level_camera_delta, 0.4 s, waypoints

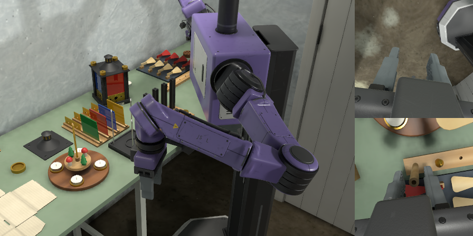R 121 882 1924, 19 97 -16, -62 0 -78, 32. L -50 715 776, 0 100 0, 29 0 96, 46. Base. Camera 986, 1 55 83, 100 -2 0

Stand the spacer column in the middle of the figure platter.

R500501500500500500476 L500500499 B500500500
